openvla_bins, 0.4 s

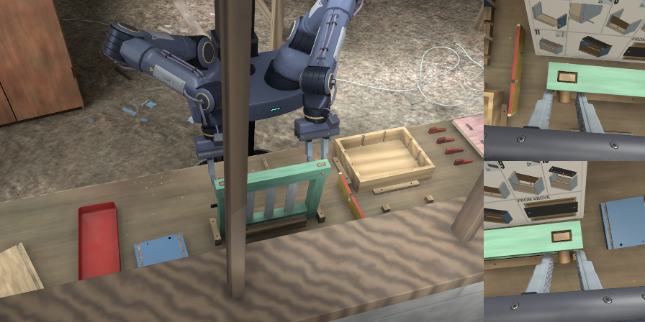R -55 46 1233, 8 91 41, -97 17 -18, 30. L 206 -5 1279, 7 89 45, -97 18 -19, 30. Base. Camera 1143, 1 -70 -72

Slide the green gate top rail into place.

126 125 133 128 128 128 70 126 125 132 128 128 128 70 128 128 128
